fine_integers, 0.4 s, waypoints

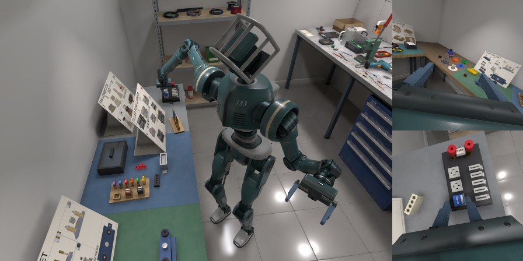R -18 -781 105, -26 -39 -88, -83 56 0, 36. L 272 481 311, 99 11 -7, 11 -99 5, 110. Base. Camera 799 581 1029, -48 -59 -65, -76 65 -4
-1821,-78117,10460,12677,-23739,3188,3584,27205,48150,31102,-22607,-1806,-21141,11000,0,0,0

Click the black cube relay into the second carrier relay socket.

3858,-70646,16759,14913,-23347,2389,4584,27208,48181,31077,-22612,-1804,-21145,11000,2,18,-1
